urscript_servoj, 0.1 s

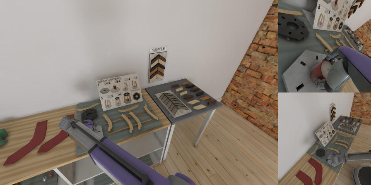R joints -27 82 199 -36 -86 96, 707 211 83, -2 0 -100, 42 -91 -1, 49, tips 16 15 122, 21 77 123, 4 80 123, -13 73 119, -28 74 107. Torso joints 695. Base. Head -27 37. Camera 34 132 869, 71 -37 -60, -46 -89 0
servoj([-0.4686, 1.4397, 0.199, -0.6343, -1.5030, 1.6671])
rq_move(122)
set_thumb([0.016, 0.015, 0.122])
set_index([0.021, 0.077, 0.123])
set_middle([0.004, 0.080, 0.123])
set_ring([-0.013, 0.073, 0.119])
set_little([-0.028, 0.074, 0.107])
set_torso([0.695])
set_base([0.000, 0.000, 0.0000])
set_head([-0.4765, 0.6452])

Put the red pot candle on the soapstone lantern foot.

servoj([-0.4676, 1.4343, 0.199, -0.6344, -1.4988, 1.6690])
rq_move(163)
set_thumb([0.017, 0.034, 0.119])
set_index([0.021, 0.068, 0.122])
set_middle([0.005, 0.071, 0.122])
set_ring([-0.012, 0.070, 0.119])
